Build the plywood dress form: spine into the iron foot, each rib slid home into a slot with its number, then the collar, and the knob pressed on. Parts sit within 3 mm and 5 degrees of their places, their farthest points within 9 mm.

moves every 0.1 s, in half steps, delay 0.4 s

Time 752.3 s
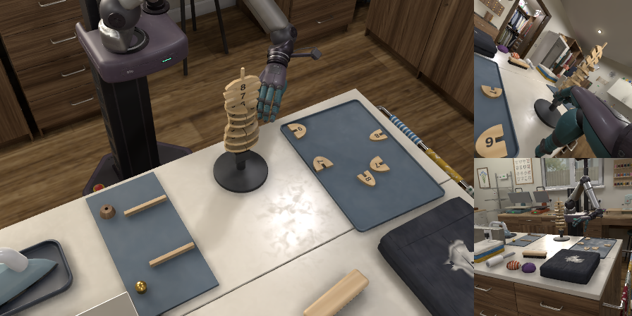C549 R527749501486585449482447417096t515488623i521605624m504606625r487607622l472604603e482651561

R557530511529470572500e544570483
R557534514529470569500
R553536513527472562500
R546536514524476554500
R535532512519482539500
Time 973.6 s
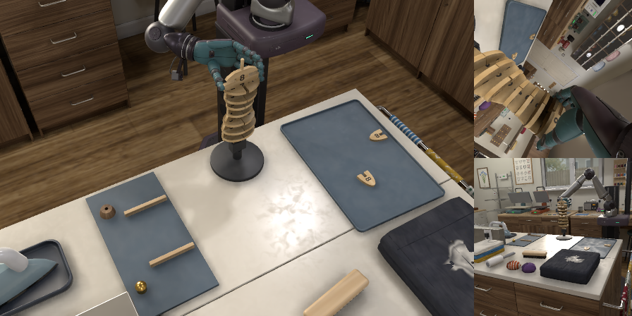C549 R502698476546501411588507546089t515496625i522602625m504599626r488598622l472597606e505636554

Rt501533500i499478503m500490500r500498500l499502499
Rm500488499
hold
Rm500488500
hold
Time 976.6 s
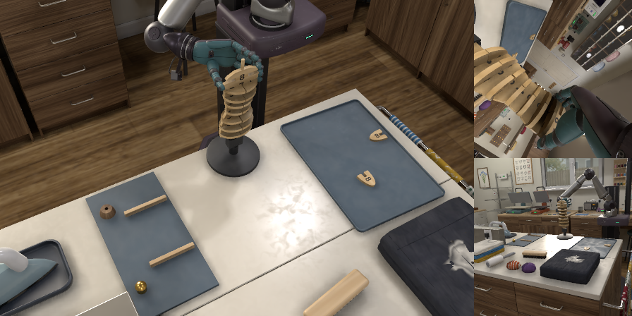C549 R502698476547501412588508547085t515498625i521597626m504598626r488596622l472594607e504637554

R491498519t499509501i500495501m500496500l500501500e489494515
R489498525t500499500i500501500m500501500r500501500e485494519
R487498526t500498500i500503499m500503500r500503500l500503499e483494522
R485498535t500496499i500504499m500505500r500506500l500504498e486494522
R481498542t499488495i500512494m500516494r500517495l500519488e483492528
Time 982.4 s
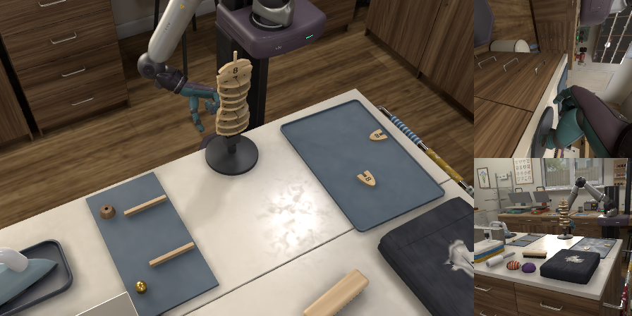C549 R485762505537564433588499548046t515506624i515590625m506544574r490540566l479539559e486653545

Rt500504500i500495500
Rt500503500i500495500
Rt500503500i500495500
Rt500503500i500495500
Rt500504500i500495500
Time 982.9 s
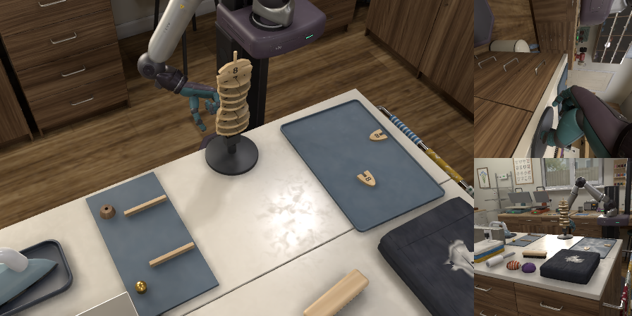C549 R485762505537564433588499548037t515511624i515582625m506544574r490540566l479539559e486653545

Rt501504500i500495500
Rt501504500i500495500
Rt500504500i500495500
Rt500504500i500495500
Rt500504500i500495500
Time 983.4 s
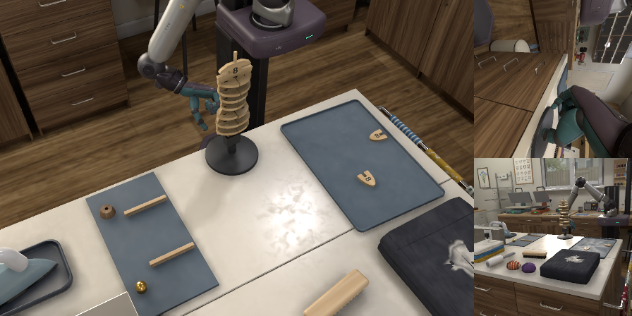C549 R485762505537564433588499548028t515516624i515575625m506544574r490540566l479539559e486653545

Rt500505500i500495500
Rt500505500i500495500
Rt500505500i500495500
Rt500505500i500494500
Rt499505500i500494500
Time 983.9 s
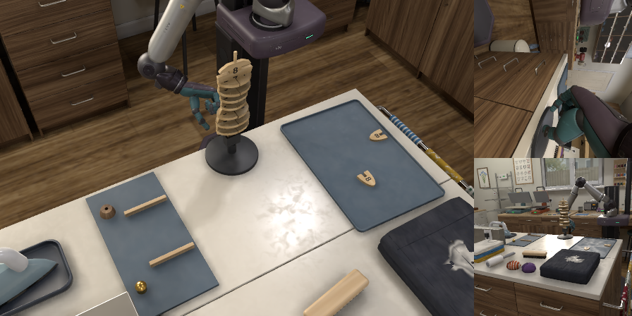C549 R485762505537564433588499548018t515523624i516567626m506544574r490540566l479539559e486653545

Rt500505500i501494500
Rt500505500i501494500
Rt500505500i501494500
Rt500505500i500495500
Rt500505500
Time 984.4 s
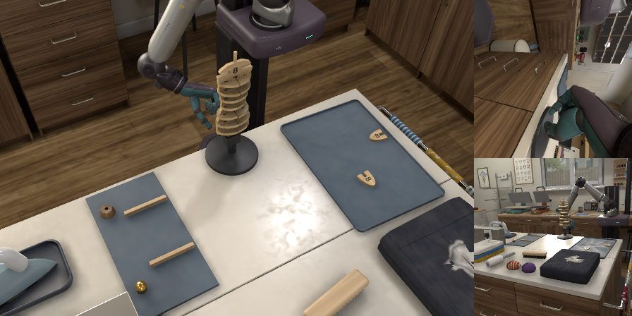C549 R485762505537564433588499548006t515530625i516558626m506544574r490540566l479539559e486653545

Rt500505500
Rt500506500
Rt500504499i500497499
Rt500505498m500500498r500501498l500500499
Rt500504498l500500498
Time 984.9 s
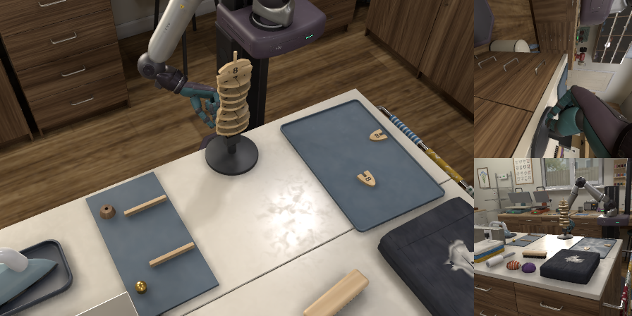C549 R485762505537564433588499548000t515537625i517550625m506544574r490540566l479539559e486653545

Rm500500498
Rt501505499i501496499m500500498r500500498
Rl500500499
Rm500500498r500500498
Rt500505498i500497499l500501499
Rt500504498
Rt500505498
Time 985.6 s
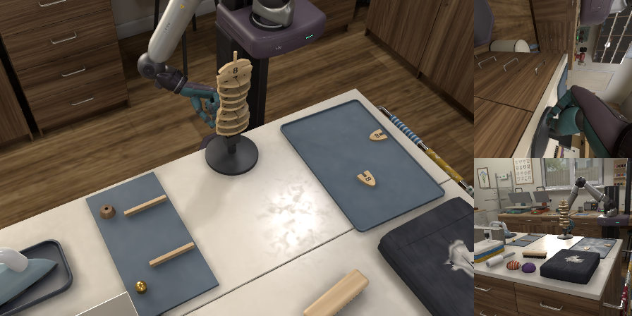C549 R485762505537564433588499548000t515539625i517550625m506544571r490541563l479539557e486653545

R501500501m500500499l501500499
R503508497t500504499r500501499
R505518494
R507528490i501497499
R509532487499500501500
R511528485
R512520484
R513510482
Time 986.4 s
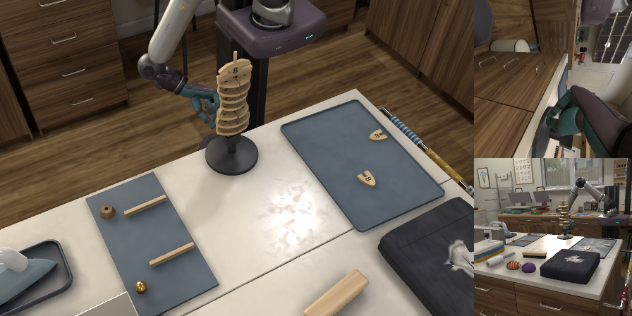C549 R485763505537564433588499548000t515539624i517550625m506544569r490541561l479540555e485654545

R513504482
R513500479
R512498481
R516500476t500507497i501493497
R520502472t500513495i502486494m500500498r500500499l500500499
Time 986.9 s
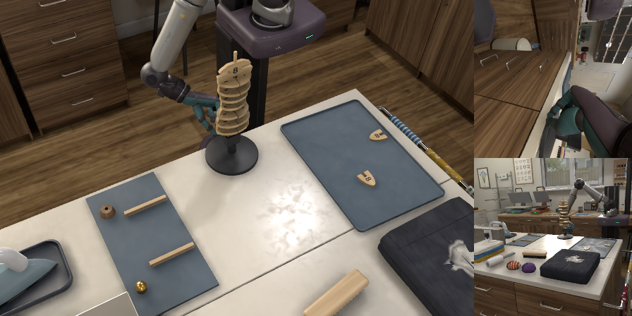C549 R487768502537564433588500548000t515539624i517551625m506544569r490541561l479540555e484657542

R522502466t500516493i503482492m500500497r500500497l500500498
R523502462
R526502459i503484493m501500497r500501497l500501498
R526502456t500517494l500501498
R527502457t500518494i503484493m500501498r500501498
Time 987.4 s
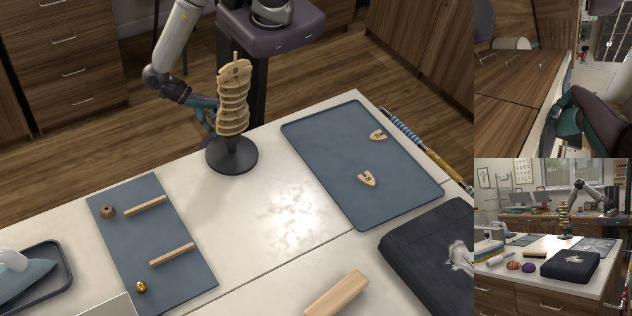C549 R488768500536565433588500548000t517540624i518551625m506544568r490541561l479540555e485657541

R527502457l500501499
R529502456m500501499
R529504456r499501499
R529504456
R529504456
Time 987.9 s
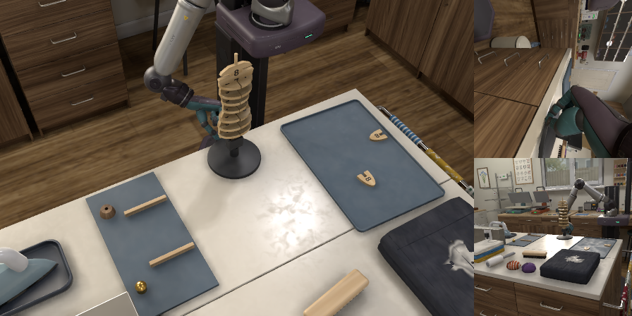C549 R490768497536565433588500548000t517540624i517549625m507544564r490542557l478541552e487657540

R530504454
R530504454
R530504454
R529504456
R529504456
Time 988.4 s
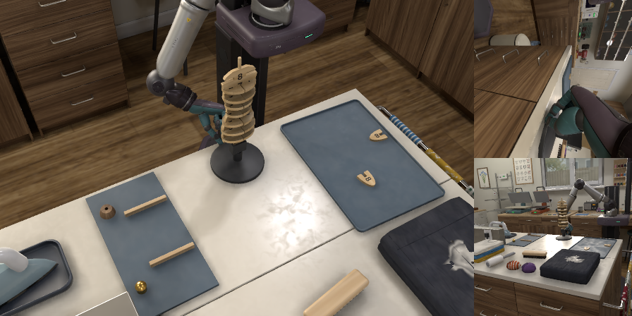C549 R492768493536565433588500548000t518539625i518548625m507545563r489543556l478542551e488657538

R529504456
R527504457
R525504463
R522504469
hold
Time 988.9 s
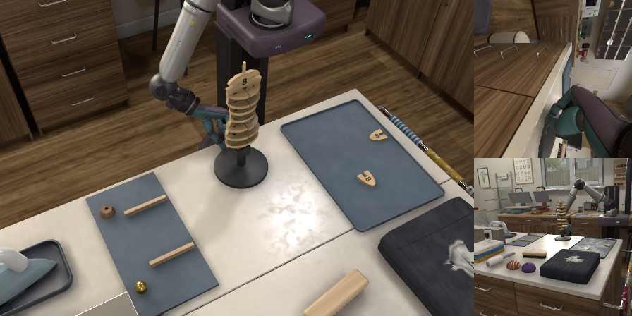C549 R494768489536565433588500548000t518539625i518548625m507545563r489543556l478542551e490658537

hold
hold
hold
hold
R510504492
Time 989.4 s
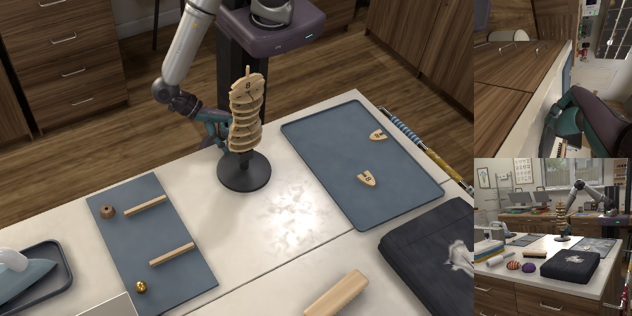C549 R496768486536565433588500548000t518539625i518548625m507545563r489543556l478542551e491659536

R504502501
R499492510
R495478517
R490462520
R490454520e503468527
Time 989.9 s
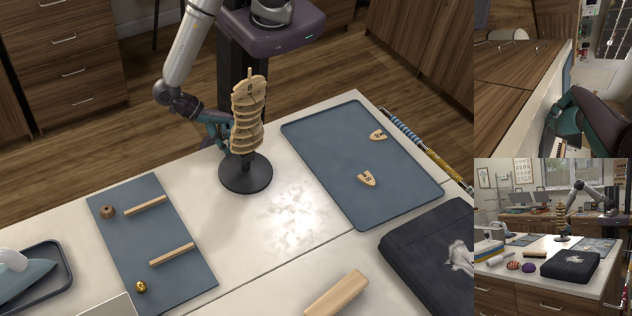C549 R497768484536564433588500548000t518539625i517548625m507545563r489543556l478542551e491659536

R492456517
R496466513
R498478509
hold
Rt499510496i501492497m500501498r500501498l500501498
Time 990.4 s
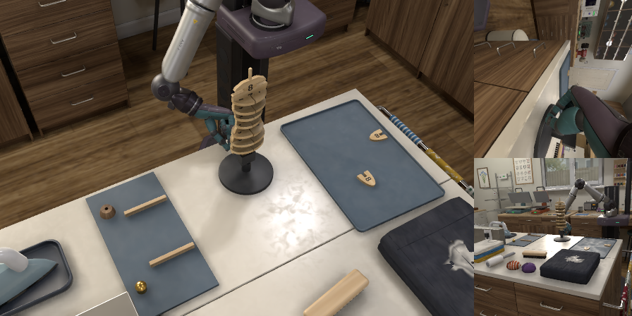C549 R496764486537564433588500548000t517540625i517549625m507545563r489543556l478542551e491656538

Rt498504498i500498499m500500499r500500499l500500499
Rt499503498i501498499m500499502r500499502l501499501
Rm500499504r500499504l501498503
R501498501i501498499m500499504r500499502l500499501
R509494505500496503500t499496500i499505501m500499504r500500502l500500501
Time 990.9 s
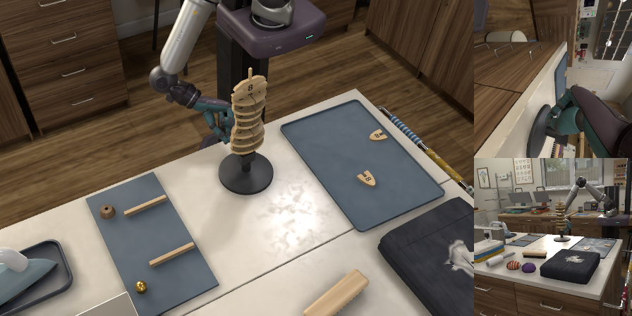C549 R495760488537564433588500548000t517540625i517549625m507545563r489543556l478542551e492653541

R523490510499492504500t499484501i498519502m500500506r500500502l501497503
R546480520498486509500t499476501i498527501m499500506r500498507l501499505
R571472529496480513500t500480500i499522499m499500506r500499504l501499504
R603460538495472514500r500501503
R629454545494464516500r500500502l500500502
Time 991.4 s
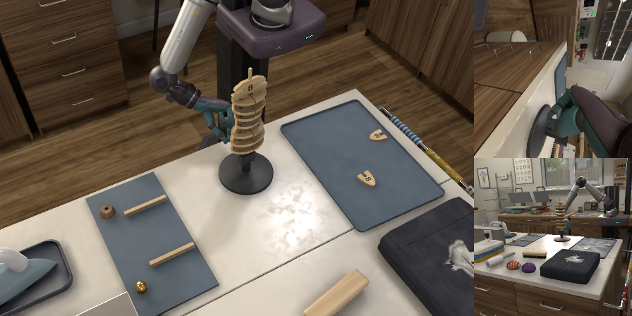C549 R495759488537564433588500548000t516539624i517552625m507544567r490542558l478541552e492653541

R647452549494460516500t500499500r500500502
R657454547492456515500l500500502
R661458545492456509500i500499500r500499501e573450547
R665464541493454505500t500501500
R666472536496452499500
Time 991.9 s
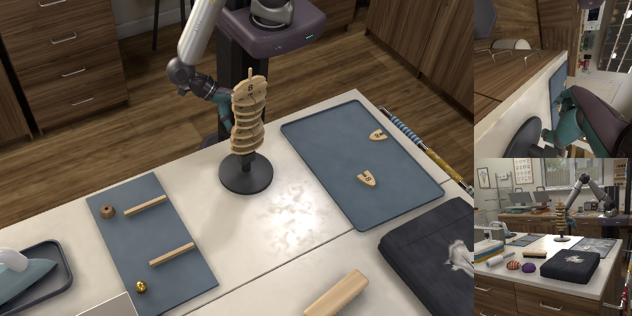C549 R509754493541566437580508560032t515514624i515579625m506544574r490541564l479539558e502644544

R669478528497450495500
R670488521500446492500
R669496512502442489500
R669508504508436485500
R665520495511430485500
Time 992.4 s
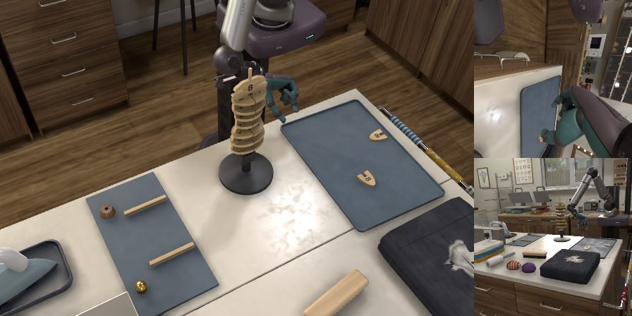C549 R540747501554566447559516579032t515515624i515579625m506544575r490540566l478539559e517634552

R655530489513424485500
R644540484514422488500
R626546479515420492500
R611552478512422495500e587634403
R591554479508430500500e585632420
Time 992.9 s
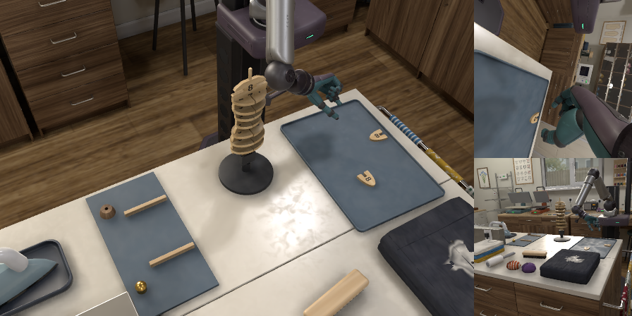C549 R574746503574562474525511596031t515515624i515579625m506544575r490540566l478539559e526639543

R571554483506440503500
R550548489503456503500
R529542494501472501500
R515528498
hold
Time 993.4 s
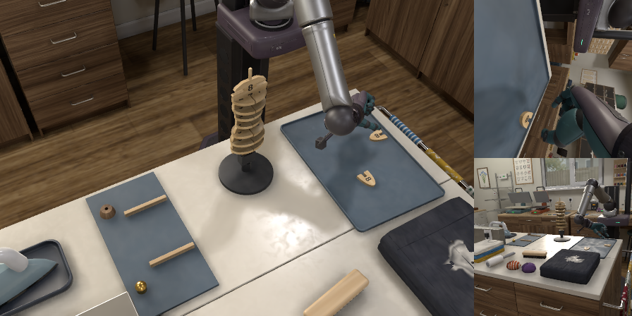C549 R598755501579558521474501596031t515515624i515579625m506544575r490540566l478539559e541662524

hold
hold
hold
hold
hold
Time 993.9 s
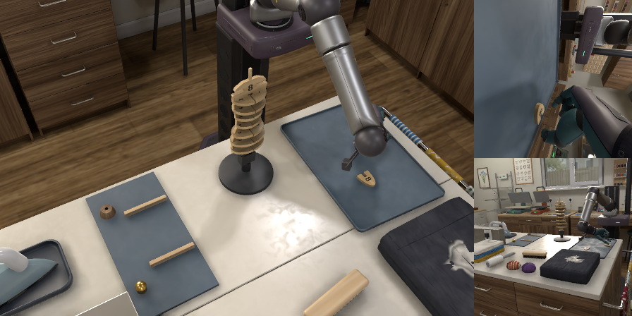C549 R605762500572559537455499589031t515515624i515579625m506544575r490540566l478539559e550675518

R496498502
hold
hold
R497500500
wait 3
R499504501
R500510503500498500500
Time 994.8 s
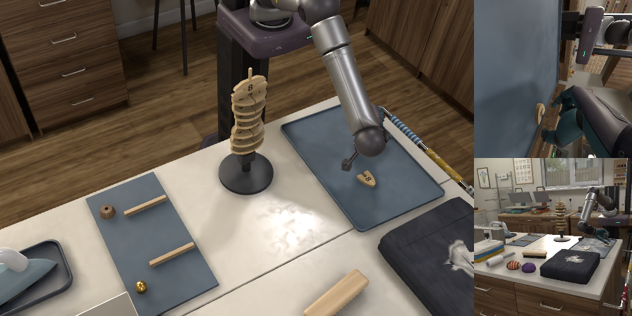C549 R604762500572559537455500589031t515515624i515579625m506544575r490540566l478539559e550675518

R502522504
R503530505
R502530504
R502526504
hold
hold
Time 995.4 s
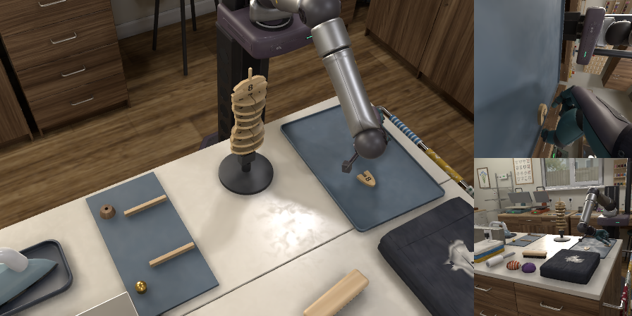C549 R605765500572559538454500589031t515515624i515579625m506544575r490540566l478539559e550676518

hold
Rt502505500i501495500
hold
Ri501495500
R500504503t502504500i501495500
Rt502504500
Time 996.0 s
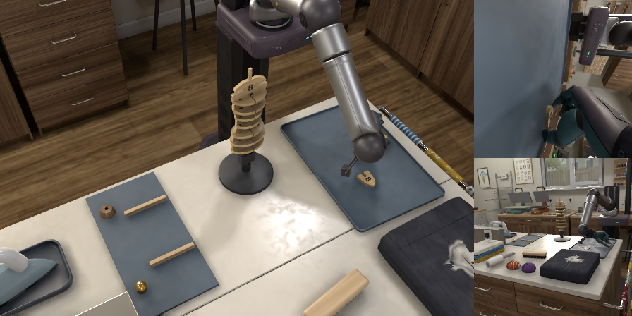C549 R605768500572558538454500589031t513515624i514579625m506544575r490540566l478539559e551679517

Rt502504500i501495500
Rt502504500i501499500
Rt502504500
Rt502504500
Rt503502500i502496500
Rt503506499i502491499m500500498r500500498l501500499
Rt503510498i502487498m501500497r500500497l501500497
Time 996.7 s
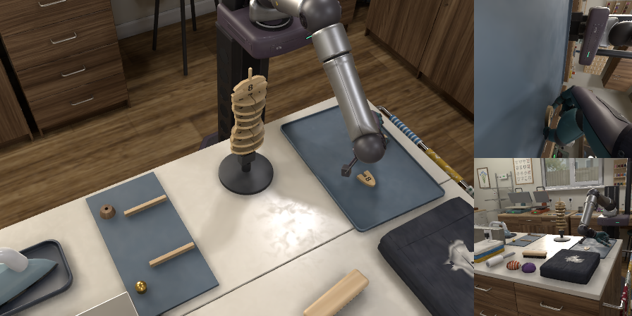C549 R605768500572558538454499589026t513519624i514577625m506543574r490540566l478539559e551679517

Rt503510498i502487498m501500497r500500497
Rt503509499i502489499m500500497r500500497l501500497
Rm500500497r500500497
Ri502489499m500500497r500500497l501501498
Rt503510498i502488498m500500497r500500497l500500498
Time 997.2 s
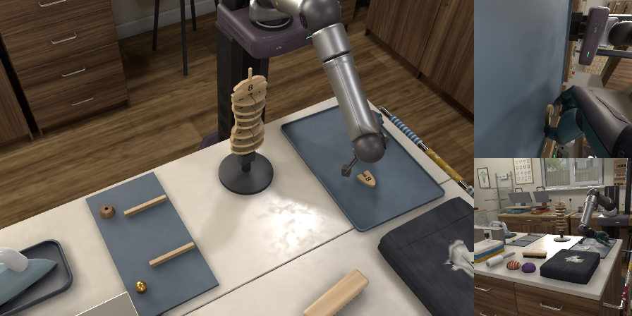C549 R605768501572558538454499589019t513525624i514574625m506543572r490540564l479539558e551679517

hold
Rm500500497r500501497l500500498
hold
R499494501
R500482503m500501498r500501499l500501499
R503462508500502500500
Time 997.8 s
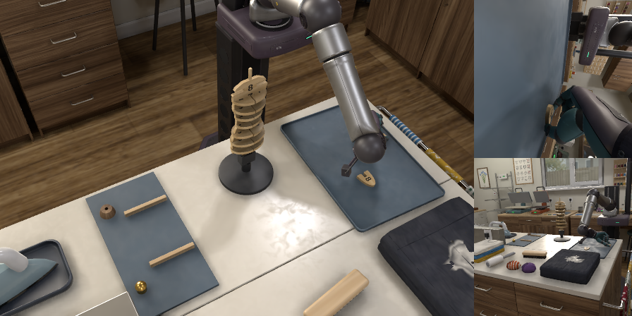C549 R605768501572558538454499589018t513526624i514573625m506543566r490540558l479539553e551679517

R507442519501504499500t501509498i502490498r499501499l500501499
R515422540504510498500t500505499i501494499r499502500l500501500e483432528
R525406562508516497500t500504499i501495499m500500501r500501501e475412540
R536390586510522495500m500500502r500500502l501500502
R543380605511524494500m500500503
R546372614510524495500t500506499
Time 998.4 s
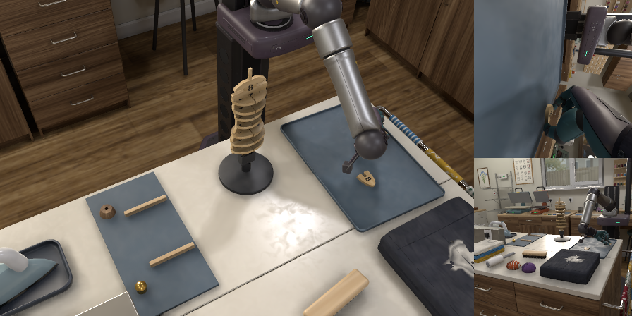C549 R606764501572558537455499589018t515525624i515573625m507544563r490541556l478541551e551676518

R546370619508524497500t500507499i501494500
R546366619505522497500t500509498i501492499m500500499r500500499l500500499
R545366621504518498500i501491498m500500498
R542364618501516501500t501510498i501489498m500500497r500501498
R540364617499512501500t501511498i501489498l500501499
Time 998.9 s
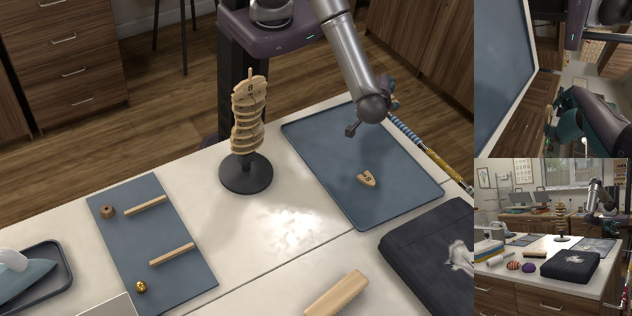C549 R613744516578554530467496594019t514524624i515573625m507544566r490542558l479541553e547656529

R539362615496510504500
R536364613495506506500t501508499i500493499
R531374600493502507500t501505499i500496499m500500501
R525390586493500507500m500500502r500499501l501499501
R518414564493498505500t501506499i501494499r500499502
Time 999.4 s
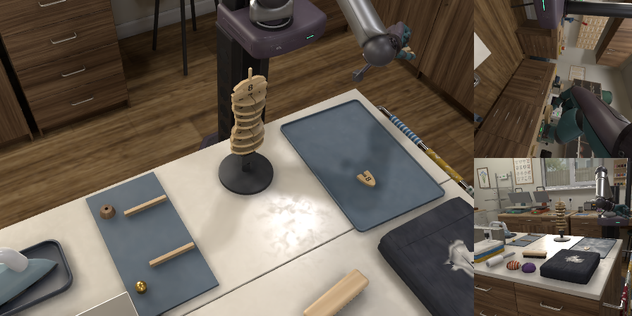C549 R622718538582554521479494598019t514525624i516572625m507544563r490543557l478541552e542635552

R509438543495498503500t500505499m500500502l501499502
R504464525
Ri500495499r500500501
Rm500500501
hold
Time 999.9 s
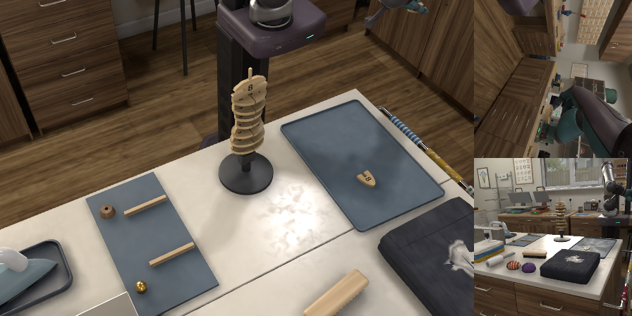C549 R628696556579559517481497598019t514525624i515573625m507544565r490542558l479541552e538625575

R496498502500500500500
hold
hold
B500497500
B500491500
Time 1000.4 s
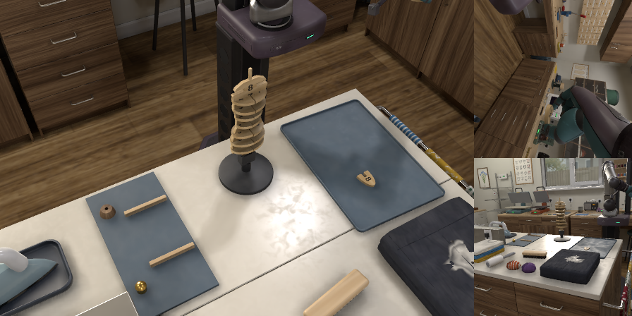C549 R629691559579559516481498598019t514525624i515573625m506544567r490542559l479541554e537624578

B500485500
B500479499
B500473499
B500467499
R497498500 B499462499
B499457499
